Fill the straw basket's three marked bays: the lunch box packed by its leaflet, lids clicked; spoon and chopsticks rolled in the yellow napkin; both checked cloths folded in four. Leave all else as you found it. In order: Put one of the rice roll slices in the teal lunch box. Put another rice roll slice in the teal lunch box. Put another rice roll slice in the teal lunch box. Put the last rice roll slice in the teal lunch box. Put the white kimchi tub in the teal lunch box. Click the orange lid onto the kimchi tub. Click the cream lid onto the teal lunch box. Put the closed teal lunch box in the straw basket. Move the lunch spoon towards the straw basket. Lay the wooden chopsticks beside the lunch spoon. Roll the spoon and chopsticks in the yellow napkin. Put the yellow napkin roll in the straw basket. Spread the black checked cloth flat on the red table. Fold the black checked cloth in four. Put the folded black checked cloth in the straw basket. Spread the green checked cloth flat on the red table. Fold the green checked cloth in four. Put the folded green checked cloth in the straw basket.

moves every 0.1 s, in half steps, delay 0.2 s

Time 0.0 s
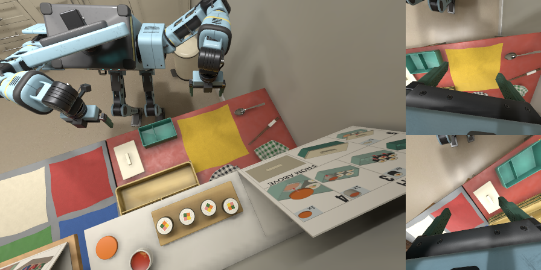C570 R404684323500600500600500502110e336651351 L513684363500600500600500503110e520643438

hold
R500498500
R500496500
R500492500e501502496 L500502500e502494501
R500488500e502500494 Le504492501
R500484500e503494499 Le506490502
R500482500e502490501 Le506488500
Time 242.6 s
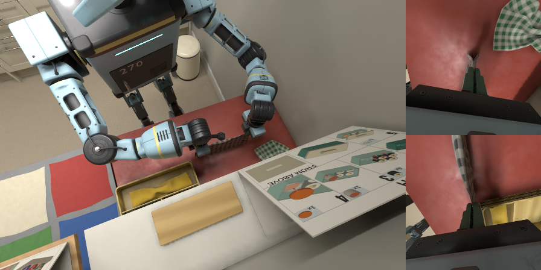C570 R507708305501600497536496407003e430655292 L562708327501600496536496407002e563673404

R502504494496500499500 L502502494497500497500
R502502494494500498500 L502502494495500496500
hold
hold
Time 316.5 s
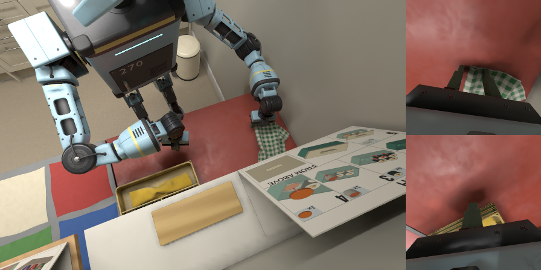C570 R482720310501599486600500502000e412661286 L583739350500600496599500511041e562683426

L506506502
L508504502499500502493
L510504501
L508506500500500500493
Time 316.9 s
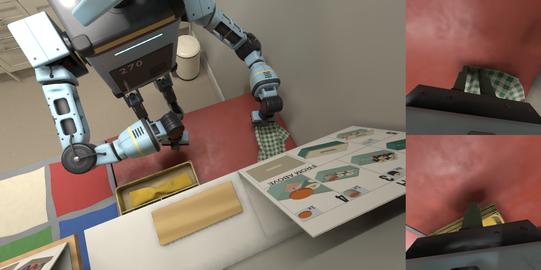C570 R482720310501599486600500502000e412661286 L584739350500600497599500510021e562682425

L508506502
L508506502500500500494
L510506501500498500494
L510506501
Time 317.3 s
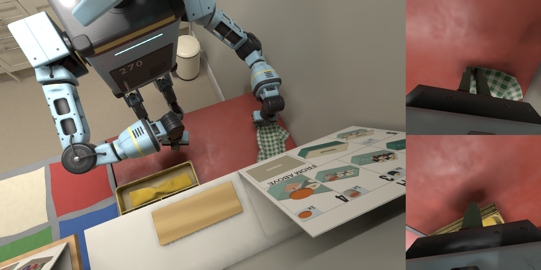C570 R482720310501599486600500502000e412661286 L586739350500600496599500510007e562682425

hold
L504506501
hold
hold
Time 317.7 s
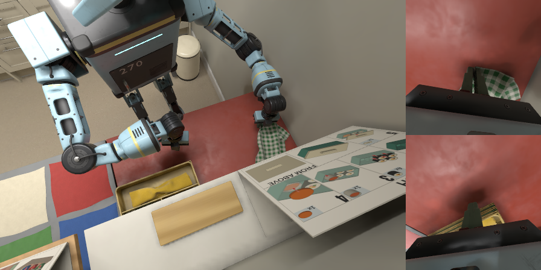C570 R482720310501599486600500502000e412661286 L587739350500600496599500511006e562682425

hold
L495490503500498500490
L491476501497494501500
L489468501496492501500
L485468500496494499500
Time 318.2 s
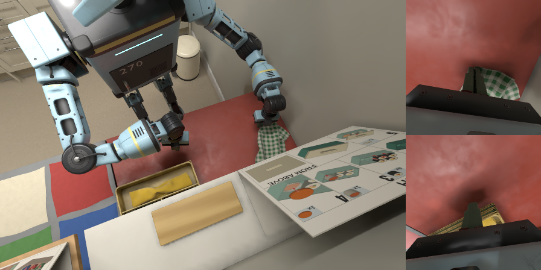C570 R482720310501599486600500502000e412661286 L586737350500600496599500512002e562682426

L480470496494492498500
L475474494494490500500
L471476493494490500500
L469476492494490500500
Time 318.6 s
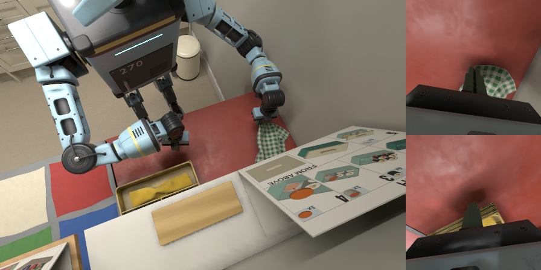C570 R482720310501599486600500502000e412661286 L583730349502600491598500519002e563681428

L471476493494490500500
L473478494496490501500
L484488497498494499500
hold
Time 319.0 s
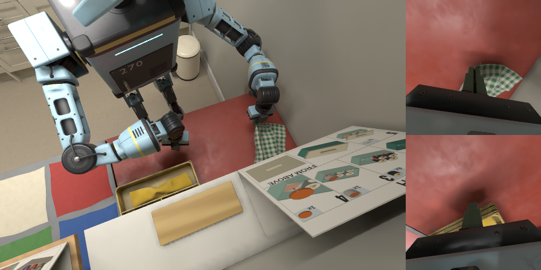C570 R482720310501599486600500502000e412661286 L576725348503599487597500526002e562682430

hold
L500500500
hold
R497500501 L495500496500498500500
R485500502502500501500 L473500485500494500500
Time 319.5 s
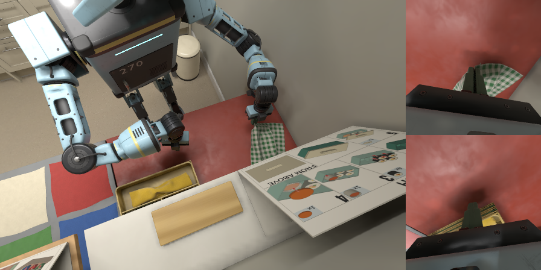C570 R482720310501599486600500502000e412661286 L575724348504599486596500527002e562682431

R468502501504500501500 L448500473498490499500
R463502499504500501500 L435500467498488499500
R462502501504500501500 L435500467498488499500e485516468
R464502501 L437500468499488502500
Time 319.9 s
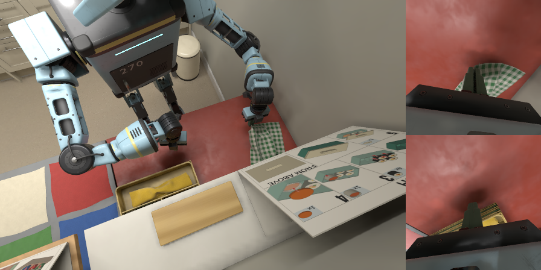C570 R479720311500599487600500502000e409661285 L569724345504599486595500532002e561684428

R464502501504500501500 L437500466499488502500
R464502501 L440500458496490499500
R464500501 L444498449495490496500
R464500501503500499500 L448498446494490498500
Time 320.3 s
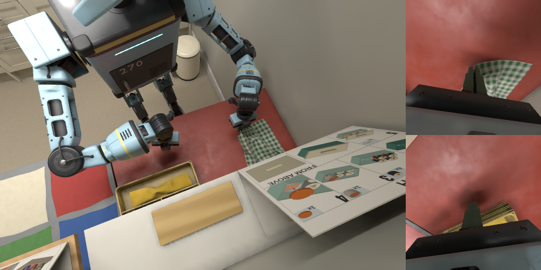C570 R471721311500599490600500502000e401661284 L555724337506599486591501540002e556688420

R463500499 L449500447494490498500
R465500500504500501500 L449498447495490496500
R464500501 L449498449495490496500
R464500501502500501500 L449498447494490498500
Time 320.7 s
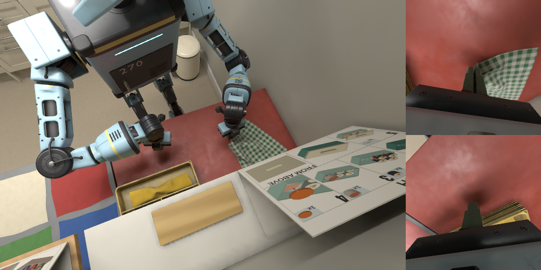C570 R462721311500600491600500502000e393661283 L543724326509598482588500547002e550692409

R466502502502500501500 L449500447494490498500
R479500500 L453500448494490498500
R492500500 L459500450497492497500
R500500500 L463500449497494497500
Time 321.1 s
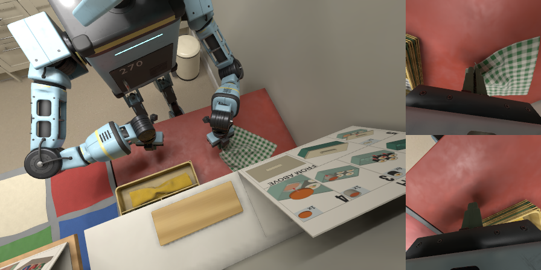C570 R455721311500600493600500502000e385660283 L532724314513597480584500554002e542693397

L463498449494494498500
L462498448494492498500
L463500451497494497500
L463500449497494497500
